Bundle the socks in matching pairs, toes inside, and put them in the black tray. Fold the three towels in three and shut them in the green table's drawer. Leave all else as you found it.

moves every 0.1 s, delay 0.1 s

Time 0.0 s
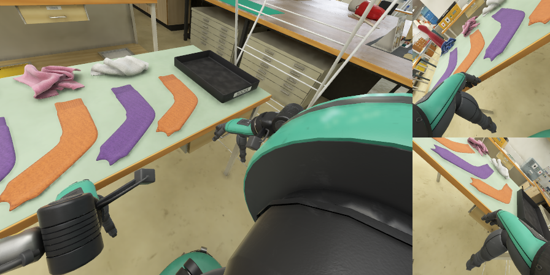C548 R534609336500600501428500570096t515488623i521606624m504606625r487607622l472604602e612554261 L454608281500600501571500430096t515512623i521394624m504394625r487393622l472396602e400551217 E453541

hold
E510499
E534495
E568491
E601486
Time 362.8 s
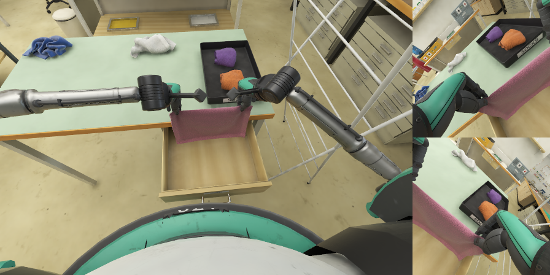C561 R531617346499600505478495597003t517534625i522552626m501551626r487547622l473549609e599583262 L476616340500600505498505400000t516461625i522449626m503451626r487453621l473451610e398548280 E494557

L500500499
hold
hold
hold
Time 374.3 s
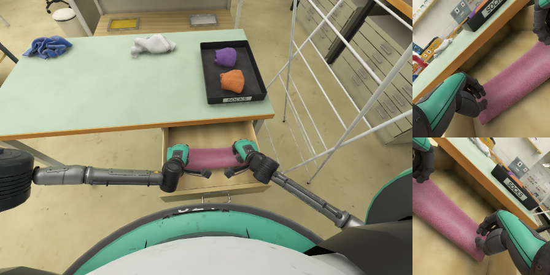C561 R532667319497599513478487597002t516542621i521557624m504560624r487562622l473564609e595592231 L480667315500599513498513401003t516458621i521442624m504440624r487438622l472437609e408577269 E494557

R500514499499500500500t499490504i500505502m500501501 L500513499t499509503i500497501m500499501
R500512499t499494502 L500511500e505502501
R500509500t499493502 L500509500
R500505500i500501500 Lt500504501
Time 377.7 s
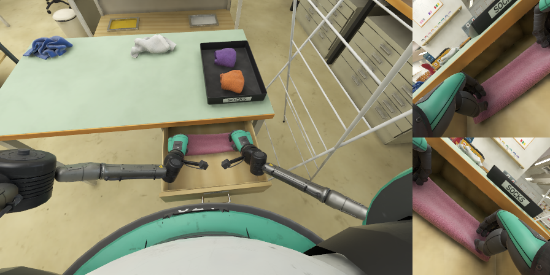C561 R530672338492594534480466592008t515535624i521558625m504558625r487558622l473561609e592593248 L478671333501594534498534406007t515464624i521442625m504442625r487442622l472440609e414581270 E494557

R498501511508500502500t500501500r500496500l500495500 L498502509508499500500t500493498i500504499m500500499r500505500l500505500
R498501513509500502500t500508497i500495498m500498499r500494500l500493500 L499501511510499500500t499500500i500501500m500501500r500501500l500501500
R498501515510500503500t499501500i500499500m500501500r501500500l500501500 L498501513511500500500t500496499i500502499m500502500r500504500l500504500
R499501517511500503500i500501500m500501500l500503500e483509500 L498501515512500500500t501492497i500504498m500503499
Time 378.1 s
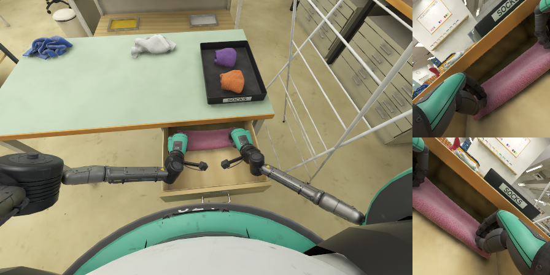C561 R529671344490589545480454587000t515541623i521554624m504556625r487553622l472555609e587596246 L477671338501589546499546411001t515459623i521445625m504443625r487445622l472443609e417583269 E494557

R498502516512500503500t499496502e486505508 L498501517512500500500t500503501i500499500m500501500r500498500l500499500
R498501517512500502500 L498501517511500500500t499507502i500498501l500496500
R498501517510500502500t500497501 L498501516510500500500t500504502m500499501r501500500l501500500
R498501515509500502500t500497501 L498501514509500500500t499504501r500499500l500498500
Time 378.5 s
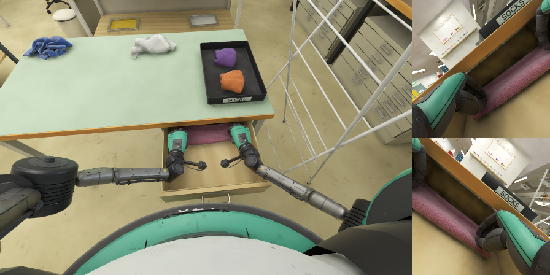C561 R529672351487581558482441579003t515539624i521556625m504557625r488556622l472559609e582598251 L477671345501581559499559419002t515460624i521444625m504444625r487444622l472442609e423586269 E494557

R499501512507500502500t500496501 L498501512507500500500t500504501r500499500l500499500
R499501509505500501500 L498502509505500500500
L499501505t499505501
Rm500499500
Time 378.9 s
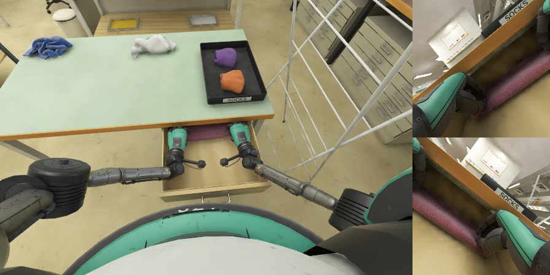C561 R528672355486576564483435574003t515539624i521556625m504557625r488556622l472559609e579598255 L476671349501576565499565424003t515461624i521443625m504444625r487443622l472441609e427588269 E494557

R501500501500500500500t500495501
hold
Lt499505501m499500500
R500498501t499495501 L500498500t499505502
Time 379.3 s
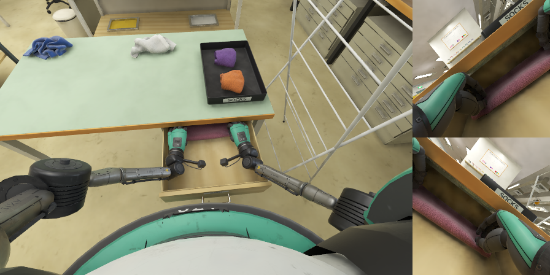C561 R528672355486576564483434574003t516538624i521556625m504556625r488556622l472559609e579598255 L476671349501576565499565424003t515462624i521443625m504444625r487443622l472441609e427588269 E494557

R500491499499500500500 L500491499e491494505
R501485495497500500500m500502501 L500486496497500500500t499506502
R501482491494501499500 L500483492493500500500
R502480486491501497500 L502481486490500500500m500496501
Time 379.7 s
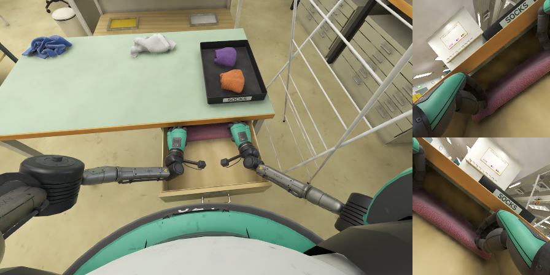C561 R529669351486579560483438577005t515535625i521556625m504553624r488556622l472559609e583597249 L476668345501579562499562421005t514466626i521443625m504448624r487443622l472441609e422585269 E494557

R502479482488500497500t500499500m500505501 L503480481487500500500t500501500m500494502
R502478479486499497500t500503500m500506502 L503480479485500500500t501497499m500493502
R501478479484499497500m499507502 L503479479483500500500t501496499e475481503
R500477480484499496500t500503499 L504476481484500500500e478479505
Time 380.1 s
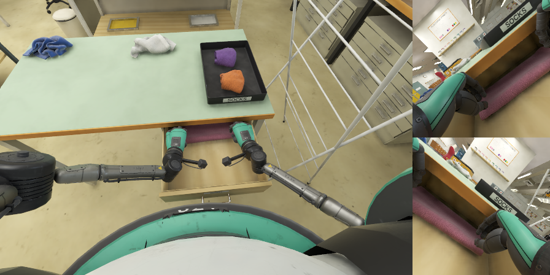C561 R530661343490588545481453586007t515536625i521556625m504558626r488557622l472559609e592594243 L477661337501589546499546411007t515465625i521443625m504442626r487443622l472441609e411579270 E494557

R501473483486499496500m500499499 L503471485486501500500m500501499e480479505
R501469487488500497500 L502467489488501500500m500502499e482480505
R500465491489500498500m500497499 L502465492490500500500e484480505
R499464494491499498500 L502464495491500500500e487480505
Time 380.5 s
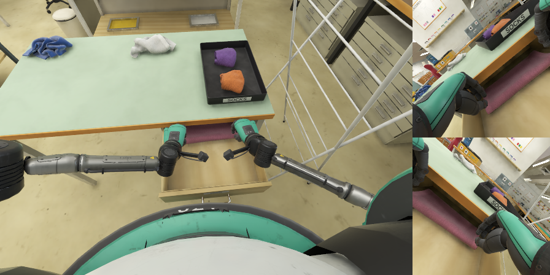C561 R530649337493595530480470593005t515537624i521556625m504557625r488557622l472559609e603585249 L478648331501595530499530405005t515463625i521443625m504443625r487443622l472441609e404571272 E494557

R499463498493499498500m500499500 L501463500493500500500m500501500e489480505
R499465502494500499500 L500464503494500500500e491481505
R499468505495500499500 L500468506496500500500e493484505
R499472507 L499473507497500500500e495486505
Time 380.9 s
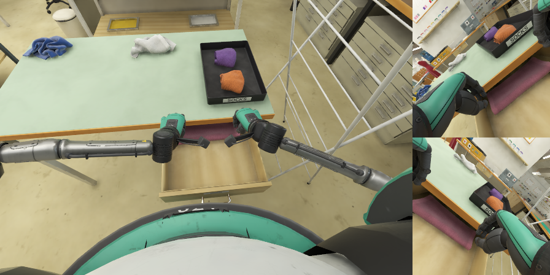C561 R530635337495598522479478595004t515537624i521556625m504556625r488557622l472559609e607579254 L478634332501598522499522402005t515463625i521443625m504444625r487443622l472441609e400563274 E494557

R499478507498500500500 L500478507498500500500
R500484506498500500500 L500484506
L500492503499500501500
hold
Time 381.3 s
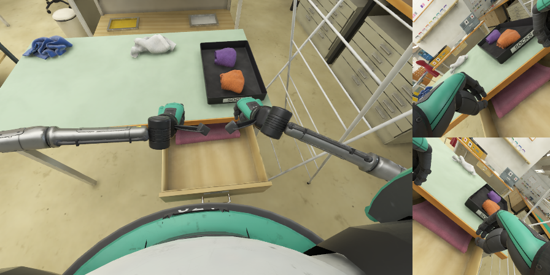C561 R530628339495598519478480596004t515537624i521556625m504556625r488557622l472559609e608577257 L478628334500598520499520402005t515463625i521443625m504444625r487443622l472441609e399560275 E494557

hold
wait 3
R500499501
hold
hold
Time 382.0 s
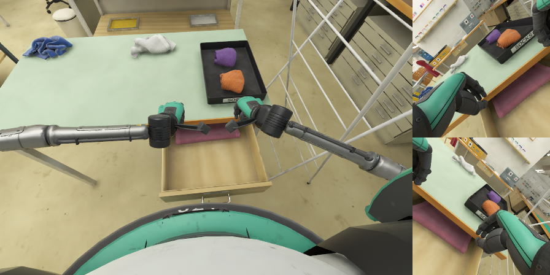C561 R530628339495598519478480596004t515537624i521556625m504556625r488557622l472559609e608577258 L478628334500598520498520402005t515463625i521443625m504444625r487443622l472441609e399560275 E494557

hold
B500501500
B500507500
R499500500 B500515500
B500524500
B500532500
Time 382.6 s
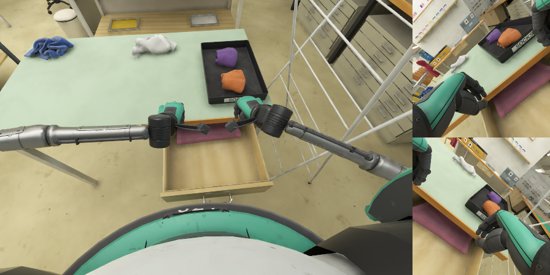C561 R529628339495598519478480596004t515537624i521556625m504556625r488557622l472559609e605577257 L478628334500598520498520402005t515463625i521443625m504444625r487443622l472441609e396560275 E494557

B500540500
B500547500
B500552500
B500556500
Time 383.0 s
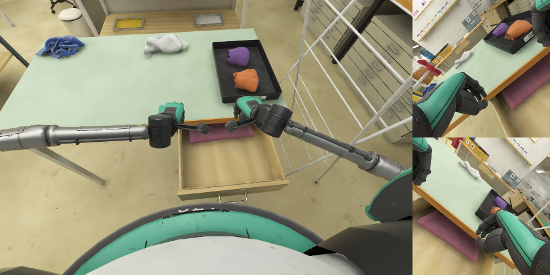C561 R529628339495598519478480596004t515537624i521556625m504556625r488557622l472559609e604577257 L478628334500598520498520402005t515463625i521443625m504444625r487443622l472441609e396560275 E494557

B500560500
B500562500
B500563500
B500562500
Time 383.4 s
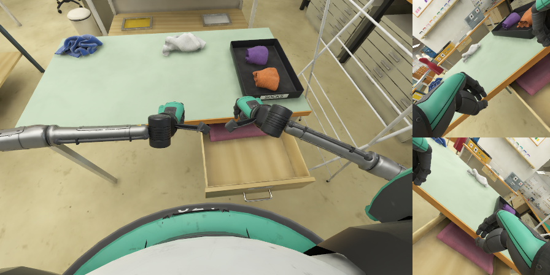C561 R530628339495598519478480596004t515537624i521556625m504556625r488557622l472559609e604577257 L478628334500598520498520402005t515463625i521443625m504444625r487443622l472441609e396560275 E494557

B500560500
B500556500
B500552500
B500546500
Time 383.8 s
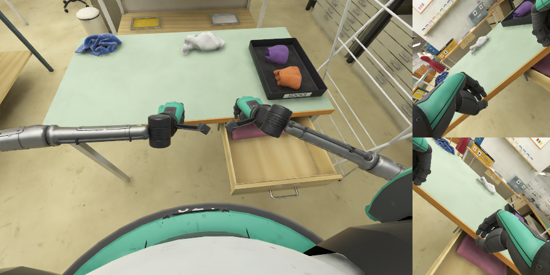C561 R530628339495598519478480596004t515537624i521556625m504556625r488557622l472559609e605577257 L478628334500598520498520402005t515463625i521443625m504444625r487443622l472441609e397560275 E494557

B500540500
B500532500
B500524500
L502500500500500500500 B500515500
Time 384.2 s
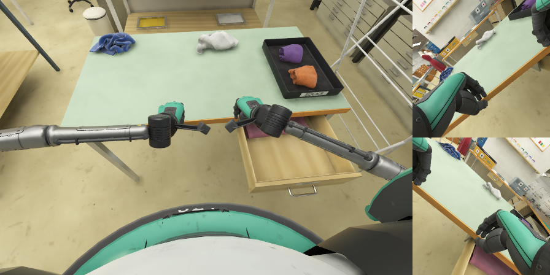C561 R530628339496598519478480596004t515537624i521556625m504556625r488557622l472559609e607577258 L478628334500598520498520402005t515463625i521443625m504444625r487443622l472441609e399560275 E494557

hold
B502502500
L502499500 B507500500
B512501500
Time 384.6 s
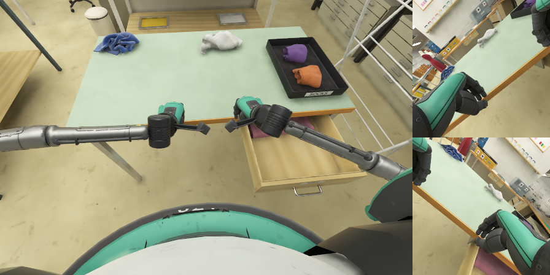C560 R529628340495598519478480596004t515537624i521556625m504556625r488557622l472559609e607577259 L478628334500598520498520402005t515463625i521443625m504444625r487443622l472441609e398560276 E494557

B517501500
B522502500
B527501500
B531501500
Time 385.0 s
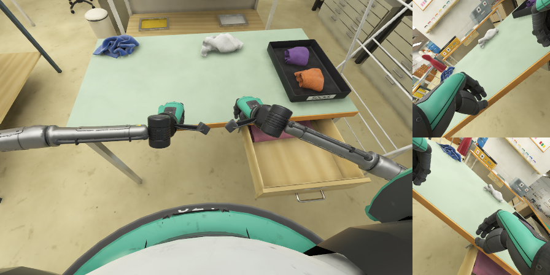C561 R530628340495598519478480596004t515537624i521556625m504556625r488557622l472559609e608577259 L478627334500598520499520402005t515463625i521443625m504444625r487443622l472441609e399560277 E494557

B535502500
B538502500
B541503500
B543503500
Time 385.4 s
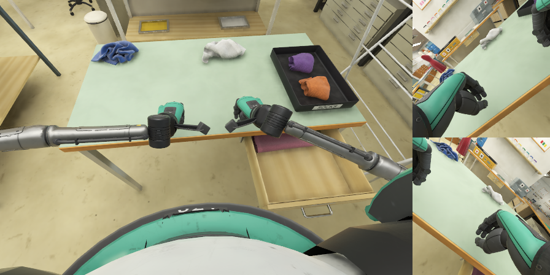C561 R530628340495598519478480596004t515537624i521556625m504556625r488557622l472559609e607577260 L478628334500598520498520402005t515463625i521443625m504444625r487443622l472441609e398560277 E494557

B545503500
B545502500
B546503500
B546503500
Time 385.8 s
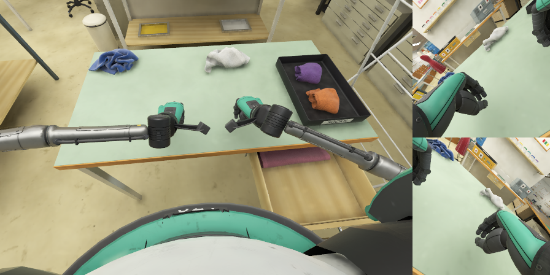C561 R530628339495598519478480596004t515537624i521556625m504556625r488557622l472559609e607577260 L478628334500598520498520402005t515463625i521443625m504444625r487443622l472441609e398560277 E494557

B545503500
B543502500
B541502500
B538502500
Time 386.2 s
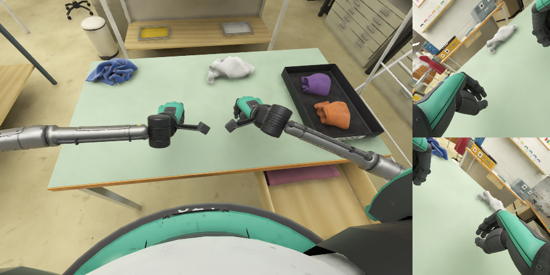C561 R530628339495598519478480596004t515537624i521556625m504556625r488557622l472559609e607577259 L478628334500598520498520402005t515463625i521443625m504444625r487443622l472441609e399560277 E494557

B535503500
B531502500
B527502500
B522501500
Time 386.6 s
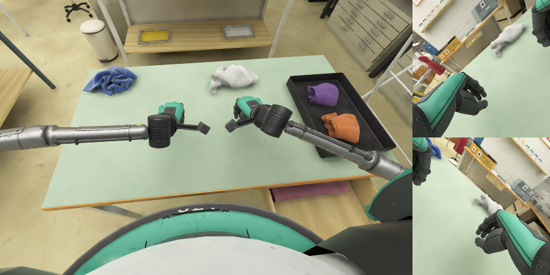C561 R530628339495598519478480596004t515537624i521556625m504556625r488557622l472559609e608577258 L478628334500598520498520402005t515463625i521443625m504444625r487443622l472441609e399560276 E494557

B518501500
B513501500
B508501500
hold
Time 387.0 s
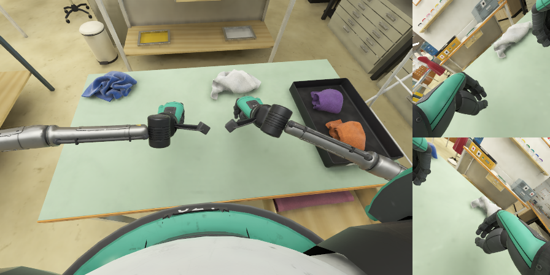C561 R530628339495598519478480596004t515537624i521556625m504556625r488557622l472559609e607577257 L478628334500598520498520402005t515463625i521443625m504444625r487443622l472441609e398560275 E494557

hold
hold
hold
hold
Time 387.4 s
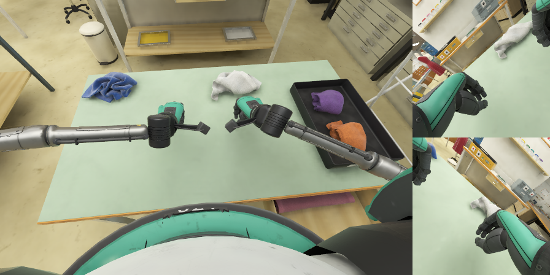C561 R530628340495598519478480596004t515537624i521556625m504556625r488557622l472559609e607577258 L478627334500598520498520402005t515463625i521443625m504444625r487443622l472441609e399560275 E494557

E500499
E500489
E500473
E500462
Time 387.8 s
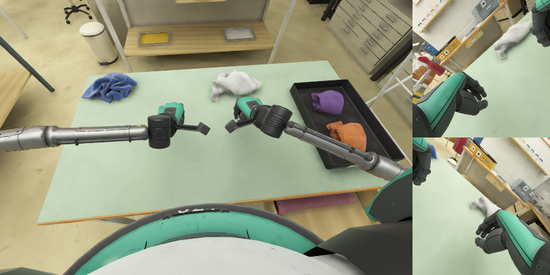C560 R530628339495598519478480596004t515537624i521556625m504556625r488557622l472559609e608577257 L478628334500598520498520402005t515463625i521443625m504444625r487443622l472441609e399560275 E494556

E500467
hold
hold
hold
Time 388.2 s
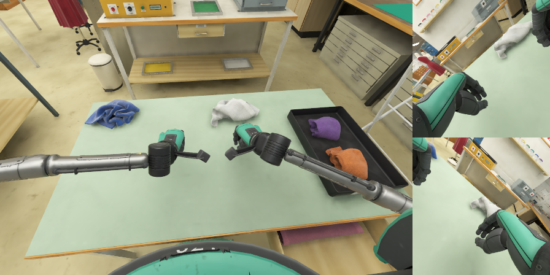C552 R530631338495598519478480596004t515537624i521556625m504556625r488557622l472559609e607580256 L478631332500598520498520402005t515463625i521443625m504444625r487443622l472441609e399563273 E494549

hold
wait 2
R505499499t500498500i500503500m500503500r500503500l500503500 L505499505500501500500t500501499i500499500m500498500r500498500l500498500
R510498498t500492500i500508500m500508500r500509500l500508500 L511497511499503500500t500507499i500493500m500493500r500493500l500493500
R515498497t500488500i500513500m500513500r500509499l500509500 L516496517499504500500t500507500m500493500r500493500l500493500
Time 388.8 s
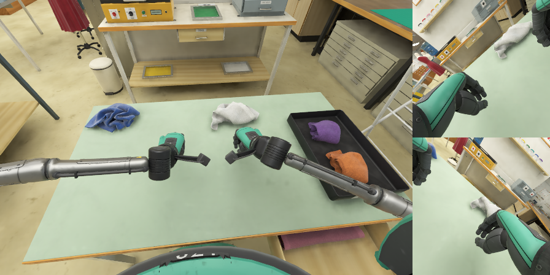C552 R530631337495598519478480596005t515537624i521557625m504557625r488557622l472560609e608579255 L479631333501598520498520402005t515463625i521443625m504443625r487443622l472441609e399563274 E494549

R518498497m500510500r500510500l500509500 L520497521499505500500
R520498497t500494500l500506500 L522497525499506500500r500498500
R522497497 L523496527499507500500e521495517
R524496498 L523497528499507500500e523494517
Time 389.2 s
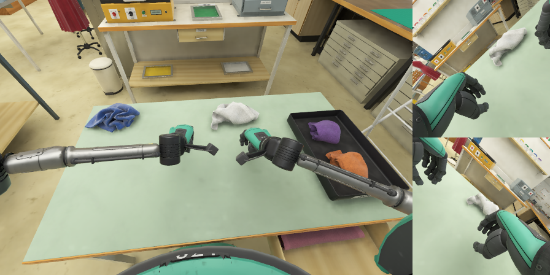C552 R538630336495598519478480596029t515525624i521569625m504569625r488569622l472571609e615572252 L488629342502598518490518402019t515470625i521437625m504436625r487436622l472434609e408562281 E494549

R524497499 L524498529499507500500e524495516
R524496500 L524498530499507500500
R524497501499500500500 L523499529499507500500
R524496502498501500500 L521501530498508500500
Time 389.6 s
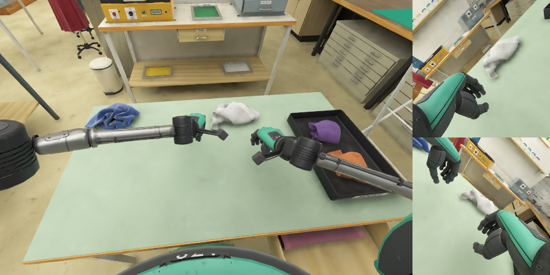C552 R549628335495598519478480596030t515525624i521570625m504569625r488570622l472572609e620562249 L498629354503599515480515403019t515470625i521437625m504436625r487436622l472434609e419560287 E494549

R523496503498501499500 L520504530497509500500
R521496503498501499500 L518507527497509500500
R520496502498501499500 L516510524498508501500
R517497502498501499500 L512510520499507501500
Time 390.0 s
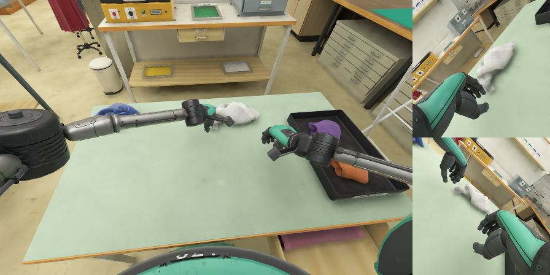C552 R558627337496599517479483596030t515525624i521570625m504569625r488570622l472572609e623554249 L506631366504599510468511406019t515470625i521437625m504436625r487436622l472434609e431560291 E494549

R513498501 L509508515499505500500e523499504
R507498501 L504505508
R502499500 L501502503500501500500
hold
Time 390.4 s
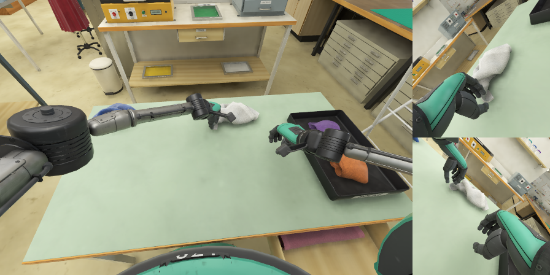C552 R562626337497599515480485597030t515525624i521570625m504569625r488570622l472572609e624551248 L509634371504600508462509408019t515470625i521437625m504436625r487436622l472434609e437559292 E494549

hold
L500503500
L501507500
L501510501
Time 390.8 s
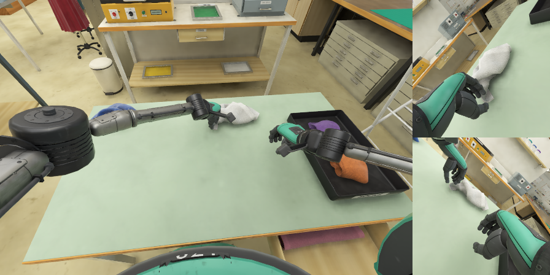C552 R562626337497599515480485597030t515525624i521570625m504569625r488570622l472572609e624551248 L509636371503600508462509408019t515470625i521437625m504436625r487436622l472434609e438560291 E494549

L501510501
L501510502
L501509502
L501508504
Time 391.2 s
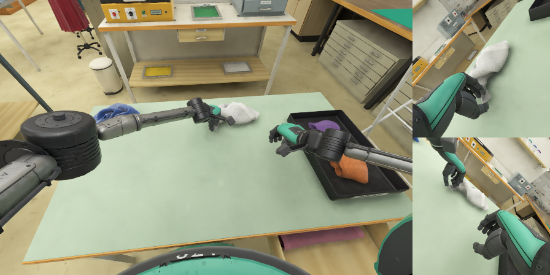C552 R562626337497599515480485597030t515525624i521570625m504569625r488570622l472572609e624551248 L510640372503600508462509408019t515470625i521437625m504436625r487436622l472434609e442563291 E494549

L500508504
hold
L500502501
hold
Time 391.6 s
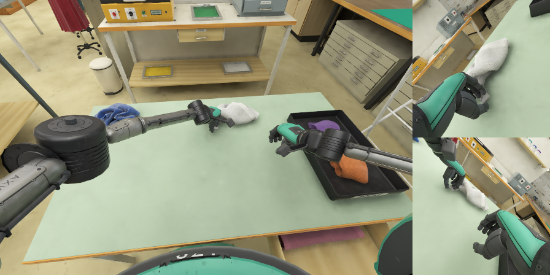C552 R562626337497599515480484597030t515525624i521570625m504569625r488570622l472572609e624552248 L510642373503600508461509408019t515470625i521437625m504437624r487436622l472434609e444564290 E494549

Lm500498501
Lt500496500i500502500m500500501r500503500l500503500
L500501500501500500500t500494500i500504500m500503501r500505500l500505500
L500501500501500499500t500494500i500504500r500505500l500505500
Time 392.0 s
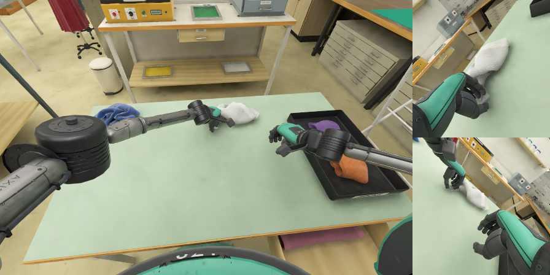C552 R562626337497599515480485597030t515525624i521570625m504569625r488570622l472572609e624552249 L510642373503600509462510408014t515467625i521438625m504439625r487438622l472437609e444564290 E494549

L499501500502500499500t500495500i500505500m500504501r500505500l500505500
L499501500502500499500t500495500i500505500m500504500r500505500l500505500
L499501499502500499500t500495500i500505500m500505500r500505500l501505500
L500502499503500499500t500494500i500505500m500505500r500506500l501505500
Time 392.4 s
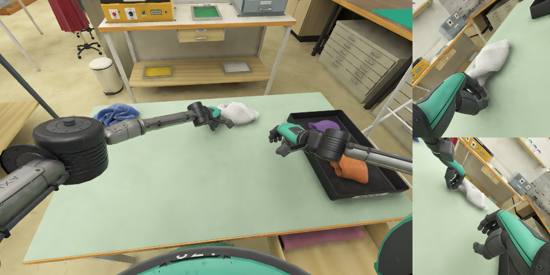C552 R562626337497599515480484597030t515525624i521570625m504569625r488570622l472572609e624552249 L510642373505599512462513409004t515462625i521444625m504443625r487445622l472443609e442564290 E494549

L500502499504500499500t500493499i500505500m500505500r500506500l500505500
L499502499504500498500t500493500i500505500m500505500r500506500l500505500
Lt500494499i500506499m500506500r500505500l500505500
L499502500t500491497m500503499
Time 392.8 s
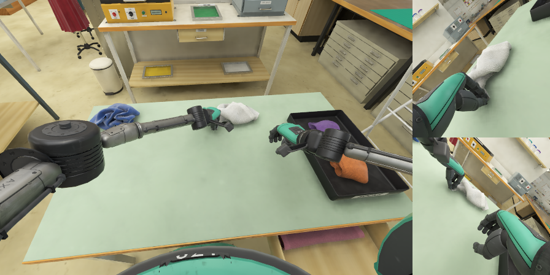C552 R562626337497599515480484597030t515525624i521570625m504569625r488570622l472572609e624552249 L510642374507598517462518409000t515458626i522448626m504446626r487452622l472449609e440566289 E494549

Lt502474490i498516494m501509496
Lt505461480i497523489m501512494
Lt507458476i496525487m501512494
Lt507461477
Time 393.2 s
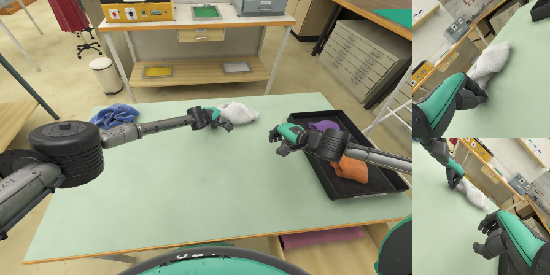C552 R562626337497599515480485597030t515525624i521570625m504569625r488570622l472572609e624552248 L510642374507598517462518409000t513450623i522449626m503450624r487453622l472451609e440566289 E494549

hold
Lt507468480
L499502499
L497501494
L493501488
